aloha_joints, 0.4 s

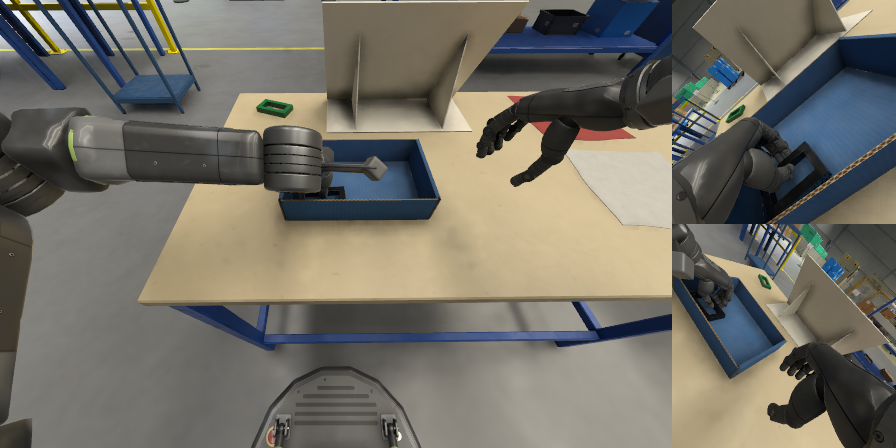R joints 103 71 -56 120 88 -79 25, 493 -262 143, 8 4 -100, 90 43 9, 51, tips 15 14 124, 21 80 125, 4 80 125, -13 81 122, -27 83 110. L joints 117 26 -99 113 52 -79 89, 556 25 20, 14 -1 -99, -99 8 -14, 7, tips 15 -36 124, 21 -59 125, 4 -56 126, -12 -54 121, -27 -53 110. Torso joints 119. Base. Head 0 39. Camera 212 -1 375, 58 0 -82, 0 -100 0
[2.041, 0.455, -1.724, 1.977, 0.915, -1.370, 1.558, 0.07, 0.015, -0.036, 0.124, 0.021, -0.059, 0.125, 0.004, -0.056, 0.126, -0.012, -0.054, 0.121, -0.027, -0.053, 0.110, 1.798, 1.231, -0.979, 2.090, 1.529, -1.383, 0.428, 0.54, 0.015, 0.014, 0.124, 0.021, 0.080, 0.125, 0.004, 0.080, 0.125, -0.013, 0.081, 0.122, -0.027, 0.083, 0.110, 0.119, 0.000, 0.000, 0.000, 0.000, 0.682]

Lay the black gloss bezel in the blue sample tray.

[2.041, 0.455, -1.726, 1.978, 0.911, -1.371, 1.561, 0.14, 0.015, -0.033, 0.124, 0.021, -0.062, 0.126, 0.004, -0.059, 0.126, -0.013, -0.058, 0.121, -0.027, -0.056, 0.110, 1.798, 1.232, -0.979, 2.090, 1.529, -1.383, 0.428, 0.54, 0.015, 0.013, 0.124, 0.021, 0.081, 0.125, 0.004, 0.081, 0.125, -0.013, 0.081, 0.122, -0.028, 0.083, 0.110, 0.119, 0.000, 0.000, 0.000, 0.001, 0.681]
